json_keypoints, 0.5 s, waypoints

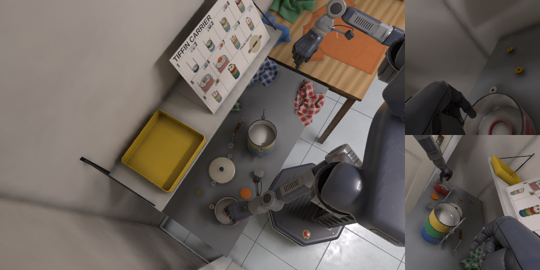R 375 -282 372, 3 13 -99, 25 96 14, 24, tips 15 20 124, 15 74 125, 6 44 74, -10 40 66, -22 39 60. L 324 353 96, 17 17 -97, -68 -70 -24, 16, tips 15 -25 124, 16 -69 125, 6 -43 74, -10 -40 66, -21 -39 59. Base. Camera 207 446 1484, 29 -21 -93, -82 -55 -13
{"right": {"points": [371.1, -297.8, 491.1, 369.5, -303.0, 369.2, 380.8, -260.4, 375.4], "thumb": [15.1, 19.5, 124.1], "index": [15.3, 74.2, 124.9], "middle": [6.1, 43.7, 74.3], "ring": [-10.2, 39.9, 65.8], "little": [-21.7, 38.6, 59.8]}, "left": {"points": [303.2, 332.5, 212.2, 311.9, 340.4, 91.4, 336.3, 365.4, 100.1], "thumb": [14.9, -24.9, 123.9], "index": [15.5, -68.7, 125.0], "middle": [6.1, -43.3, 73.9], "ring": [-10.0, -40.0, 65.9], "little": [-21.1, -39.2, 59.4]}, "base": [0.0, 0.0, 0.000]}

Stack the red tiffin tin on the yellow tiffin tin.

{"right": {"points": [371.3, -296.5, 491.5, 369.6, -301.9, 369.6, 381.4, -259.3, 375.7], "thumb": [15.3, 20.1, 124.2], "index": [15.2, 73.4, 124.9], "middle": [6.1, 43.8, 74.2], "ring": [-10.3, 39.8, 65.7], "little": [-21.4, 38.6, 59.9]}, "left": {"points": [315.4, 302.2, 211.6, 324.9, 319.3, 92.7, 334.0, 336.4, 97.6], "thumb": [15.5, -33.2, 121.8], "index": [15.9, -61.1, 122.9], "middle": [6.0, -43.3, 73.6], "ring": [-9.5, -39.9, 64.1], "little": [-21.0, -39.2, 58.1]}, "base": [-0.6, -0.3, 0.000]}
